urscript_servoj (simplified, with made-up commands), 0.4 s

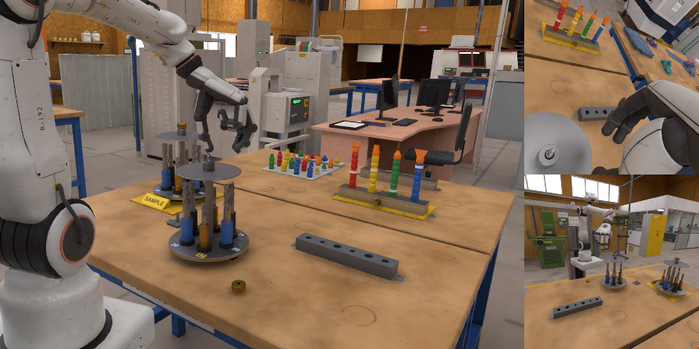R joints -2 -10 111 -57 74 51, 537 -89 318, -1 -1 -100, 54 -84 1, 48, tips 21 32 177, 34 101 178, 9 101 178, -14 58 93, -31 56 83. Torso joints 496. Base. Camera -402 -498 539, 91 30 -28, 32 -95 3
servoj([-0.0352, -0.1728, 1.9408, -0.9908, 1.2934, 0.8814])
rq_move(166)
set_thumb([0.021, 0.032, 0.177])
set_index([0.034, 0.101, 0.178])
set_middle([0.009, 0.101, 0.178])
set_ring([-0.014, 0.058, 0.093])
set_little([-0.031, 0.056, 0.083])
set_torso([0.496])
set_base([0.000, 0.000, 0.0000])

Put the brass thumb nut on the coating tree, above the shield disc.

servoj([0.2743, -0.3667, 2.1565, -0.5282, 0.8775, 0.2579])
set_middle([0.009, 0.100, 0.178])
set_ring([-0.014, 0.058, 0.094])
set_little([-0.030, 0.055, 0.084])
set_base([0.000, 0.000, 0.0001])
